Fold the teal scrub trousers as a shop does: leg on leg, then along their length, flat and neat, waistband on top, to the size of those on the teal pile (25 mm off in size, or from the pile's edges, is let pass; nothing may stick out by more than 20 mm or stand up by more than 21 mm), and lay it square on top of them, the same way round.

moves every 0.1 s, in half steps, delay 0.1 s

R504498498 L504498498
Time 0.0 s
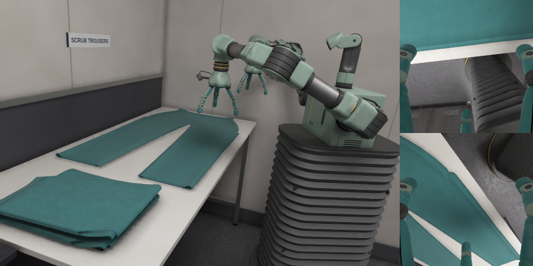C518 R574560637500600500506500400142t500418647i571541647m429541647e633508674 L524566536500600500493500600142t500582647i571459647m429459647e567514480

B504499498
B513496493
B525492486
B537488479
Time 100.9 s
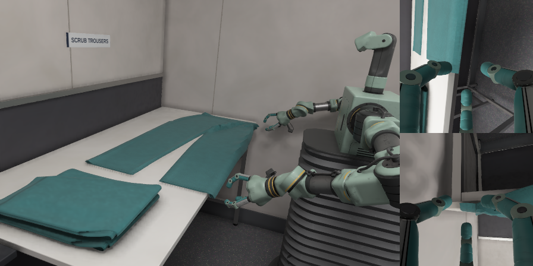C518 R619623693435562545425460446048t500468647i528516647m472516647e722567646 L540623465436555554577550540048t500532647i528484647m472484647e609559379

L503506492509486487500
L503504496506492490500e497500499
Le497500499
L502498499
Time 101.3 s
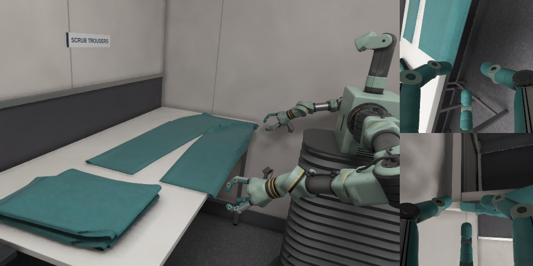C518 R619623693435562545425460446048t500468647i528516647m472516647e722568646 L540625464437558552577541549048t500532647i528484647m472484647e608559379

hold
R502498499
hold
R498500501502498499500t500499500i501501500m499501500 L500500500500498500500t500502500i501499500m499499500
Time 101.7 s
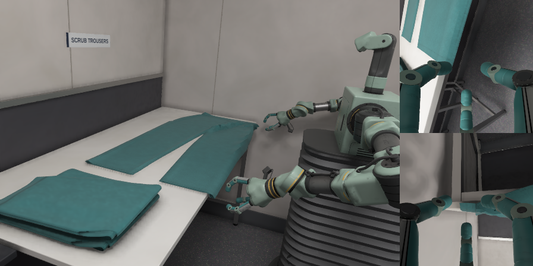C518 R619623693435562545425460446048t500468647i528516647m472516647e722568646 L540625464437558552577541549048t500532647i528484647m472484647e609559379

R491506509504494498500 L492506511499492503500
R482514518505490497500t500497500i502501500m498501500 L482510522499488503500t500503500i502498500m498498500
R476518523505488497500m498501500 L478512531499484503500
R474520524505488497500t500497500i503501500m497501500 L475512530498482501500t500503500i502498500m497498500
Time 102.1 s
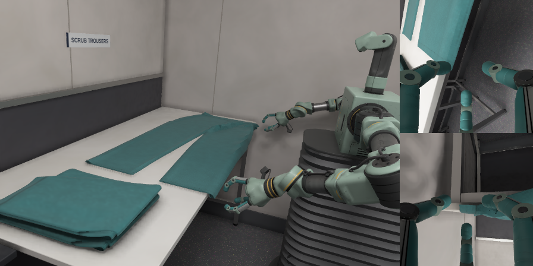C518 R617625696434562543427463442052t500465647i529517647m471517647e718566648 L537626467434557548574542553053t500535647i530483647m471483647e602560382

R475516521505488497500 L478510527496480502500i502499500m498499500
R478514518505488497500t500497500i503502500m497501500 L477508525496480502500t500503500i503499500m497499500
R478508513505488497500m498501500 L479506521499480503500
R477504512505488497500 L478504518499482503500
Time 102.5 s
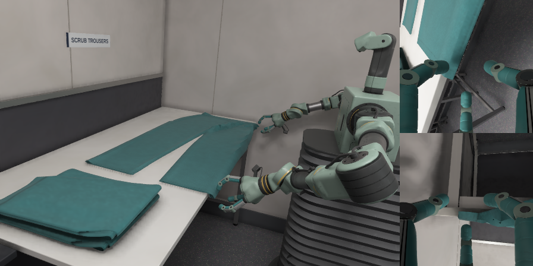C518 R612628699432561540431466436059t500462647i532519647m468518647e712563651 L533628471428557539567543560059t500538647i532482647m468482647e591562388

R476500510 L477500512e470518524
R478498509 L478498509
R479496508 L479498506
R479494506 L480496505
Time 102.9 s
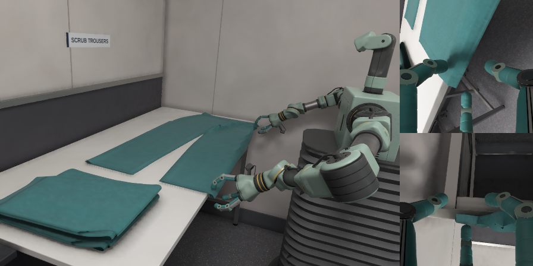C518 R608629701431561538433467433060t500462647i533519647m467519647e706561653 L529629473426557535564544564060t500538647i533481647m467481647e587564391

R480496505 L480496505
R480496505 L480496505
R483494506 L480496505
R484494504 L484496504
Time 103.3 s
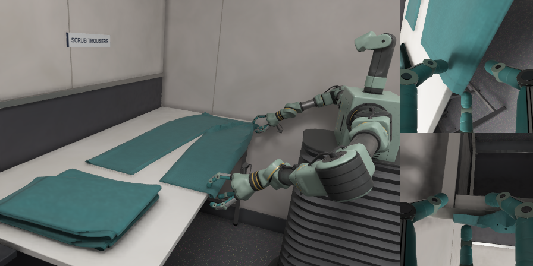C518 R604629703431561538433467433060t500462647i533519647m467519647e702559655 L525628474426557535564544564060t500538647i533481647m467481647e585564392

L490496503
R496496500
hold
hold
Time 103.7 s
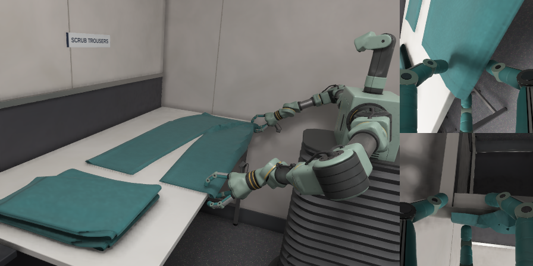C518 R603629703431561539433467433060t500462647i533519647m467519647e700558656 L524628475426557535564544564060t500538647i533481647m467481647e584564393

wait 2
Rt500502500i499499500m501500500 Lt500498500i499500500m501500500
Rt500504499i496497499m504498499 Lt500496499i496502499m504502499
R502494499t500509498i489494497m510494497 L501496497t500491498i489506497m510506497
R504492498t500504499i496498499m504498499 Lt500496499i496502499m504502499
Rt500511497i488493496m512493496 L501494497t500489497i488507496m512507496
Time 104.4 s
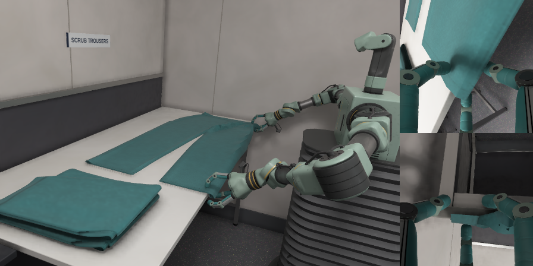C518 R603628703431561539433467433045t500469646i526515645m473515645e700558655 L524628475426557535564544564045t500531646i526485645m474485645e584564393

R503492496t500500501i501501502m499500502 Lt500500501i501499502m499499502
R501492497t500505499i494496499m506497499 L501494497t500494499i493504499m507504499
R502492499t500498502i503502502m498501502 Lt500502502i503498503m497498503
R500492500t500505499i493496498m507496498 L498494496t500495499i493504498m507504498
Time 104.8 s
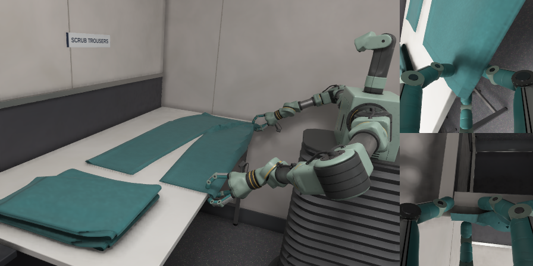C518 R603628703431561539433467433037t500473645i522513645m477513645e701558655 L524627475426557535563544564036t500527645i522487645m478487645e585564393

R502492499t500500501i501500501m500500501 Lt500500501i501499501m499499501
R502492499t500505499i493496498m507496498 Lt500492498i489506496m511506496
R502492499t500514494i482490491m518490491 L501496497t500481492i477514487m523513487
R502492499t500503501i498499501m502499501 L501494497t500471484i465520474m535520474
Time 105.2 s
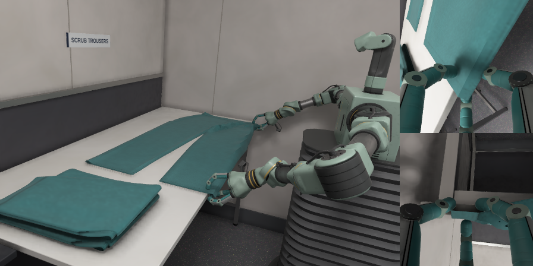C518 R603627703431561539433467433023t500479644i516509643m483510644e701559655 L523627475425557535563544564018t500519644i515491643m487492642e585564393

Rt500497502m498501502 Lt500476486i469518476m528516478
R504496498t500506498i493496497m511494495 L503502496t500487493i475513483m517509489
R501494497t500523488i474485481m528484481 L501500497t500489495i477512485m515506492
R501492497t500529482i467481472m534480472 L501498497t500486493i474513482m518508489
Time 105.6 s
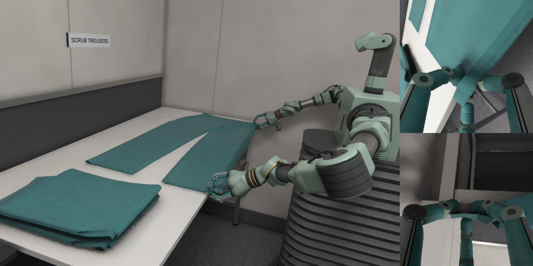C518 R603626703431561539434467433005t500488641i507504640m490506642e701559655 L523626474425556535563544564000t500509640i510496641m496500637e585563392

R504496498t500521487i475486479m529484476 L502498499t500483490i472514479m520509485
R504494498t500518489i477489482m528484478 L502496499t500482490i472514480m520509486
Rt500518489 L502496499t500484492i474513483m518508489
R504492498t500519488i476490481m528484477 L502494499t500483491m519508488
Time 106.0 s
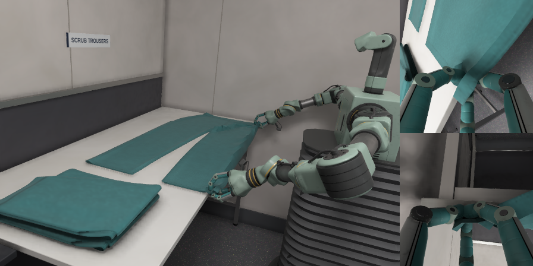C518 R603625703431561539433467433000t500491641i505499639m491505642e702559655 L523625474426557535563544564000t500509643i510496643m496500639e585563392

R502492499t500520486i475489479m529483475 L504494498i473514481
R502492499t500521486m530483475 L504492498t500479486i470516476m523511482
R502492499i474489479 Lt500477484i467518472m526512478
R504490498i474489478m530483474 L502492499t500476482i466518469m527513476
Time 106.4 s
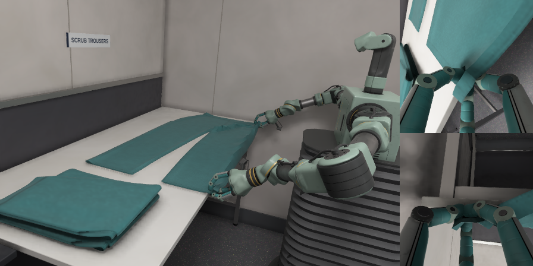C518 R603625703431561539433467433000t500491642i505499640m491505642e703559655 L524625474426557535564544564000t500509644i510496644m496500641e586563392

Rt500522485 L502492499t500475482i465519468m527513475
R503492496 L502492499
L504494498
R501494497m530482473
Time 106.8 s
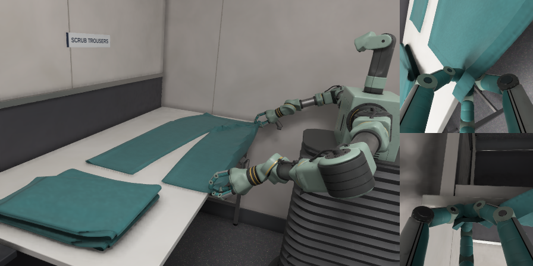C518 R603624703431561539433467433000t500491642i505499640m491505642e703559654 L524624474426557535564544564000t500509644i510496644m496500641e586563392

Ri473488477
hold
R502496499
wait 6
R504496500
hold
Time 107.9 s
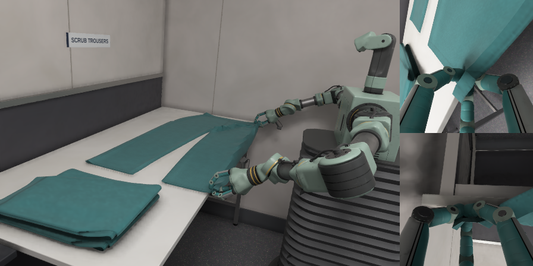C518 R603624703431561539433467433000t500491642i505499640m491505643e703559654 L524624474426557535564544564000t500509644i510496644m496500641e586563391

hold
hold
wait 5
R500484500499502498500 L499482498499500498500
R499470503499504498500 L497466499
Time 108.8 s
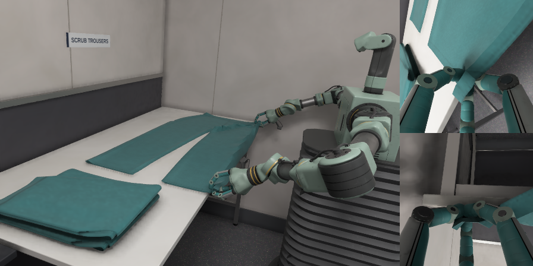C518 R604623703431562539433468433000t500491642i505499640m491505643e704559654 L524624474426557535564544563000t500509644i510496644m496500641e586562391

R497458504497506499500 L493452499500498496500
R498456505497508499500 L491448500500498496500
R495454507497508499500 L489446501500498496500
R493454508497508499500 L487444502500500496500
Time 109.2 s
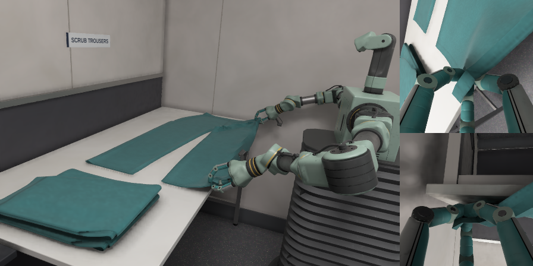C518 R603617704434563541430467437000t500491642i505499640m491505643e704559654 L522615474427559534564542564000t500509644i510496644m496500641e587559391

R490454507497508499500 L486444503500500496500
R490454507496508500500 L484442504498500496500
R488454508495508498500 L482438504498498496500
R489456510495508498500 L482438504497498495500
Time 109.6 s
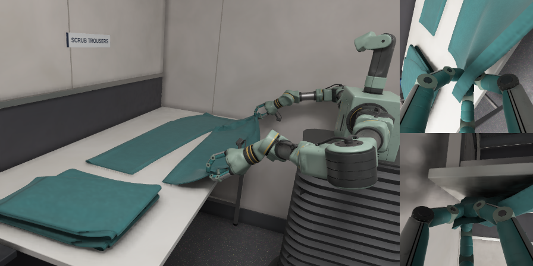C518 R601610706436564542427466441000t500491642i505499640m491505643e703558655 L519606475428561534565541564000t500509644i510496644m496500641e586556391

R492468506 L486454503
R497482504500504500500 L494474501
hold
hold
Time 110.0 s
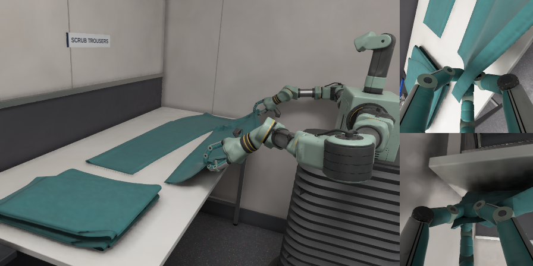C518 R600606707437565543425466443000t500491642i505499640m491505643e701557655 L518600476429563533565540564000t500509644i510496644m496500641e585554392

hold
hold
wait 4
R493480504497504499500 L492474502501500497500
R485464510495508498500 L480448505500498496500e483474515
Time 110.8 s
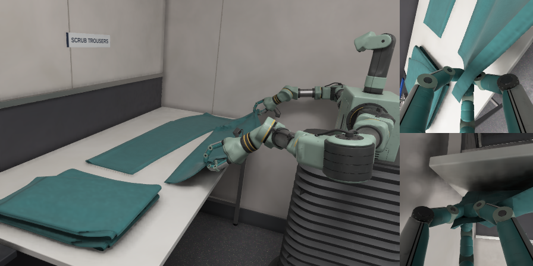C518 R600606707438565543425466443000t500491642i505499640m492505643e701557655 L517600476430563533566540564000t500509644i510496644m496500641e585554392

R476448514495510498500 L467424510500498496500e477462521
R472448516495510498500m530482473 L463422512497498495500
R470452517495510498500 L462424513497498495500
R468452516495510498500 L460424513497498495500
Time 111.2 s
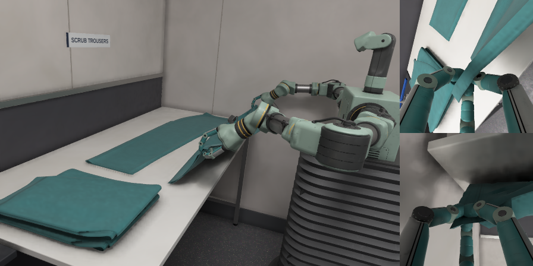C518 R594597710441568544421464450000t500491642i505499640m492505643e695553657 L510586479432566531566538564000t500509644i510496644m496500641e581547396

R468458516495510498500e451482509 L457426513500498496500
R468460516497510499500e449478505 L457432513500498496500
R467466514496508497500e446478505 L455438513500498496500
R467466514497508499500e446476505 L454442514498498496500
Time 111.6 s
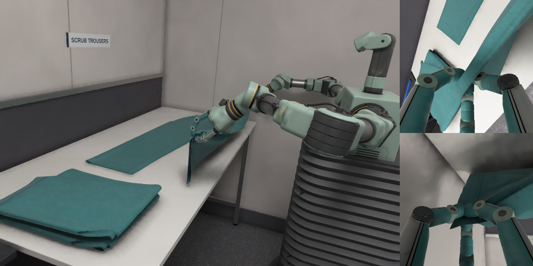C518 R589592713444569545418464455000t500491642i505499640m492505643e687549658 L503576481433568530567537565000t500509644i510496644m496500641e576541401

R465470515496506497500e443476502 L450446516498500496500
R463472516498506496500 L446448518498500496500
R461474515498504496500 L442452518498500496500
R461472515499506498500 L440452519498500496500
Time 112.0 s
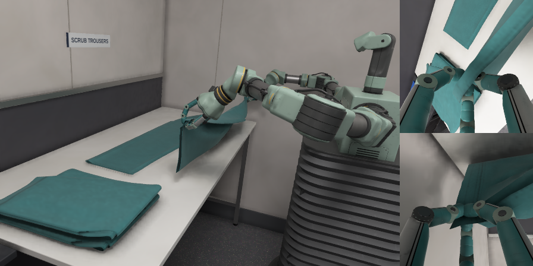C518 R581587716447572546416465458000t500491642i505499640m492505643e677545658 L493566485435570529568536564000t500509644i510496644m496500641e571536408

R459474516499506498500 L438454520498500496500
R457476517499506498500 L437454521498500496500
R454480516498504496500 L433458522498500496500
R454482516496504497500 L429460524498500496500
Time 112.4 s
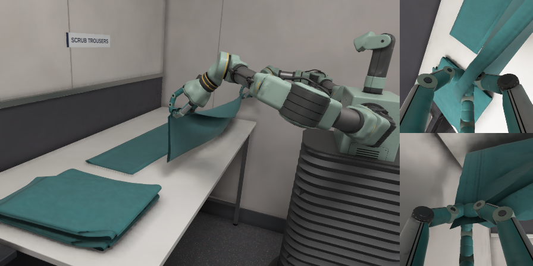C518 R575584719450573546415466461000t500491642i505499640m492505643e666542657 L483560489437572528569535564000t500509644i510496644m496500641e565531419

R453484517496506497500 L428464525498498496500
R454484516 L429468524498498496500
R469490509499504498500 L452478515
R486492503 L476486505500500500500
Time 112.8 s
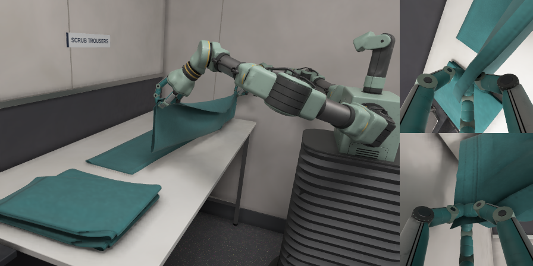C518 R566582723452575546413466464000t500491642i505499640m492505643e653540654 L470555494439575527570533564000t500509644i510496644m496500641e559529432

hold
R505492497
hold
L503498496
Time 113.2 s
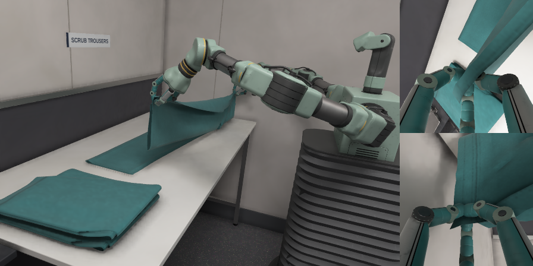C518 R566582722452575546413466464000t500491642i505499640m492505643e652540654 L470554493439574528570534564000t500509644i510496644m496500641e558529433

hold
hold
hold
hold
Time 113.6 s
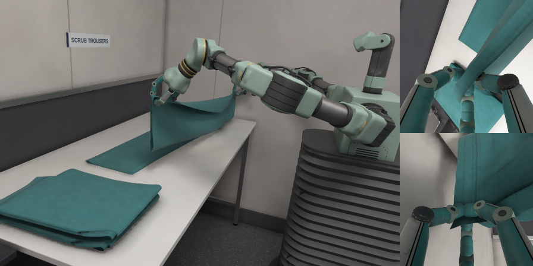C518 R566582723452575546413467464000t500491642i505499640m492505643e652540654 L469554494439574528570534564000t500509644i510496644m496500641e558529433

hold
hold
hold
hold
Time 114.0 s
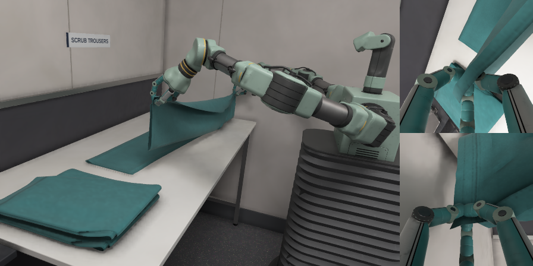C518 R566582723452575546413466464000t500491642i505499640m492505643e652540654 L470554494439574528569534564000t500509644i510496644m496500641e558529433

hold
hold
hold
hold
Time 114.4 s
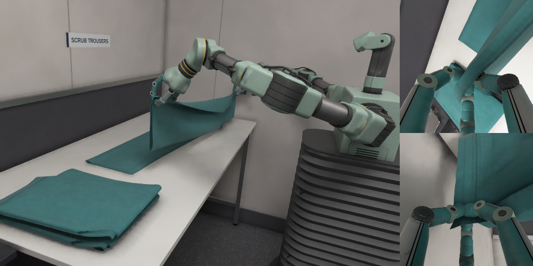C518 R566582723452575546413466464000t500491642i505499640m492505643e652540654 L470554494439574528569534564000t500509644i510496644m496500641e558529433

hold
hold
hold
hold
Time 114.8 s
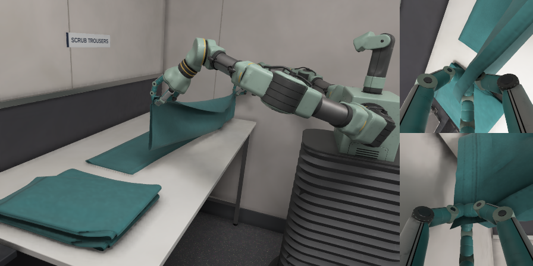C518 R566582723452575546413466464000t500491642i505499640m492505643e652540654 L470554494439574528569534564000t500509644i510496644m496500641e558529433

hold
hold
hold
hold
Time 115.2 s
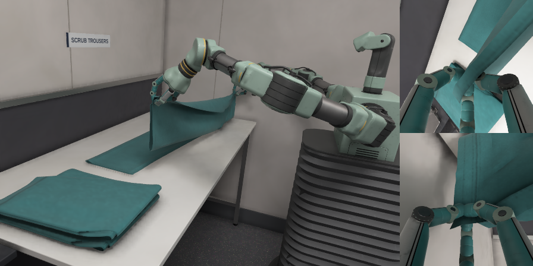C518 R566582723452575546413466464000t500491642i505499640m492505643e652540654 L470554494439574528569534564000t500509644i510496644m496500641e558529433

hold
hold
hold
hold
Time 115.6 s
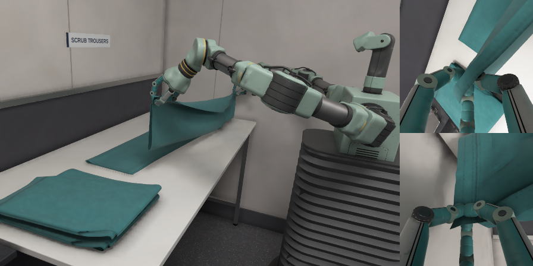C518 R566582723452575546413466464000t500491642i505499640m492505643e652540654 L470554494439574528569534564000t500509644i510496644m496500641e558529433

hold
hold
hold
hold
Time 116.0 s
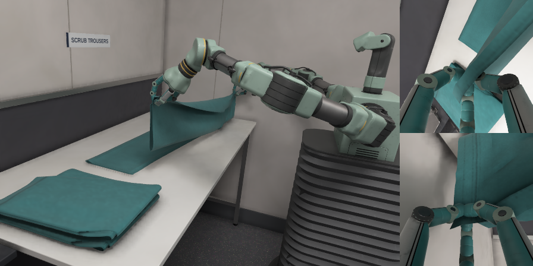C518 R566582723452575546413466464000t500491642i505499640m492505643e652540654 L470554494439574528569534564000t500509644i510496644m496500641e558529433

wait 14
R505496497 L504498494
R507496496 L506498495 B501500500
R511496495 L510498493 B503500500
R513496496 L512498492e503494496 B504500500
R513496496 L512498492 B505500500
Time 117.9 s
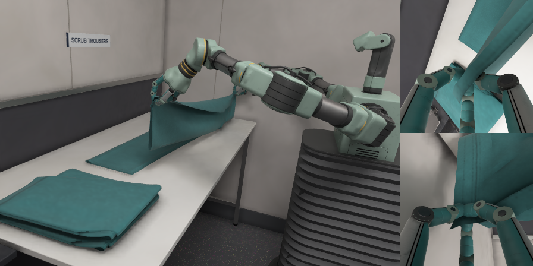C518 R566582722452575546413466464000t500491642i505499640m492505643e653540655 L470554494439574528569534564000t500509644i510496644m496500641e558528433

R515496495 L515498490 B506500500
R519494493 L520496490 B507500500
R522496491 L521498489 B508500500
R525496492 L521498489 B509500500
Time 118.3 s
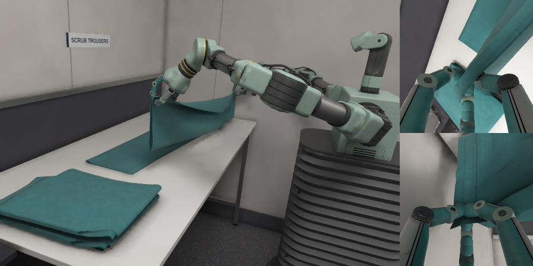C518 R566582723452575546413466464000t500491642i505499640m492505643e654540656 L470554494439574528569534564000t500509644i510496644m496500641e557528431

R527496491 L523496488 B510500500
R527496491 L525498487 B511501500
R530496489 L530496487 B512501500
R532496488 L531498487 B513500500
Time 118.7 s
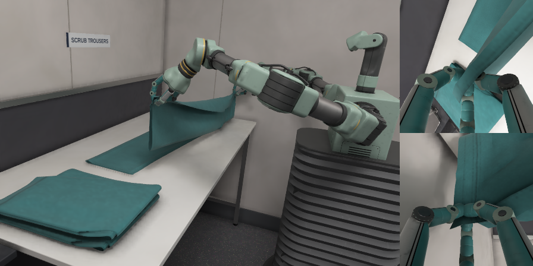C518 R566582723452574546413466464000t500491642i505499640m492505643e655540659 L469554494439574527569534564000t500509644i510496644m496500641e554527429

R534496487 L532498484 B513500501
R537496488 L536498487 B514500501
R537496488 L538498486 B515501500
R538494487 L537498484 B516500500
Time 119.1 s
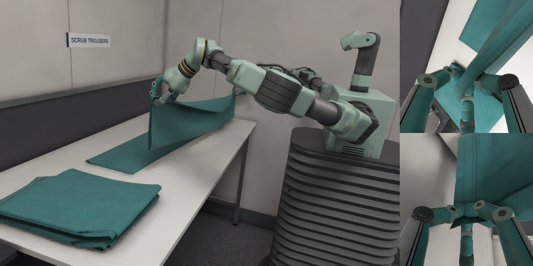C518 R566582723452574546413466464000t500491642i505499640m492505643e656541662 L469554494439574527569534564000t500509644i510496644m496501641e551527426

R538498487 L537498484 B516500500
R540496487 L538498483 B517500500
R543496487 L542498486 B517501500
R544496485 L543498483 B517501500
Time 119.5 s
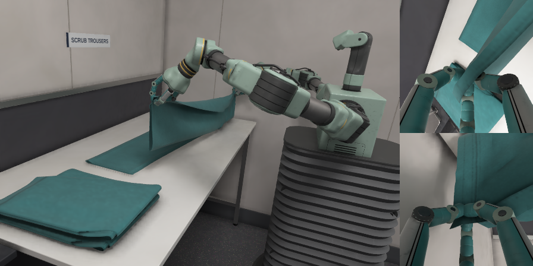C518 R566582723452574546413466464000t500491642i505499640m492505643e657542664 L469554494439574527569534564000t500509644i510496644m496501641e548528423

R543496483 L542498481 B518500501
R545496482 L544496480 B519500500
R544496485 L543498483 B519500500
R545498487 L544500485 B518501500
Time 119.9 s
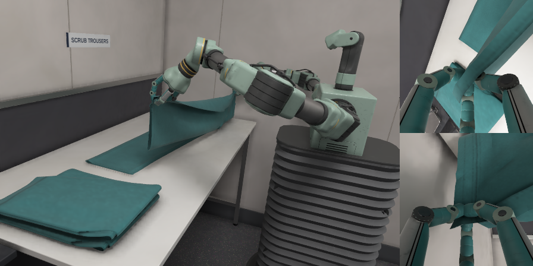C518 R566582723452575546413467464000t500491642i505499640m492505642e658545666 L469554494439574527569534564000t500509644i510496644m496501641e544528421

R546494484 L545498482 B518501501
R547494483 L546498481 B519501500
R546494484 L546498481 B519500500
R545498487 L546498484 B519500500
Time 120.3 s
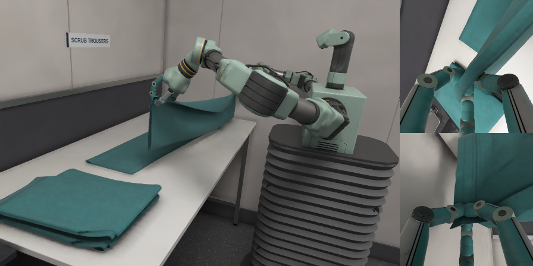C518 R566582722452574546413466464000t500491642i505499640m492505642e658549668 L469554493438574527569534564000t500509644i510496644m496501641e540529419

R545498487 L544498485 B518500501
R544496485 L544498485 B518501500
R543494483 L543498483 B518501500
R543494483 L543498483 B518500500
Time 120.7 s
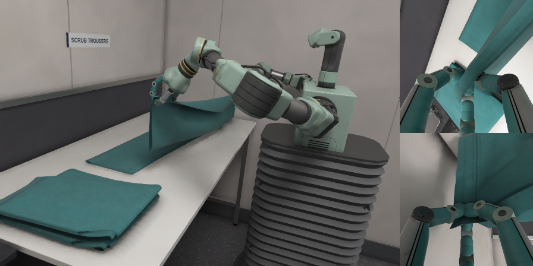C518 R566582723452575546413466464000t500491642i505499640m492505642e658552669 L469554494438574527569534564000t500509644i510496644m496501641e537529417

R541496484 L540498482 B517500501
R540498487 L541498484 B517500500
R541498488 L542496486 B516501500
R538494487e524520490 L539498485 B516500500
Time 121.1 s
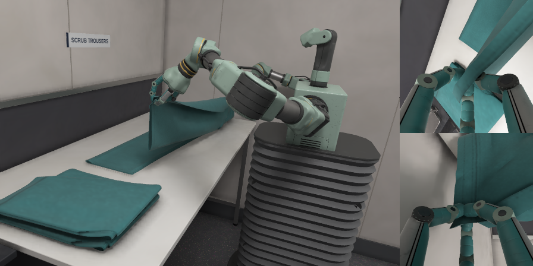C518 R566582722452575546413466464000t500491642i505499640m492505642e657556670 L469554494439574527569534564000t500509644i510496644m496501641e534530416

R536494487e520526490 L538500486 B515500501
R534494487 L535498485 B514500500
R533498490 L534498487 B513501500
R532498488 L531498487 B513501500
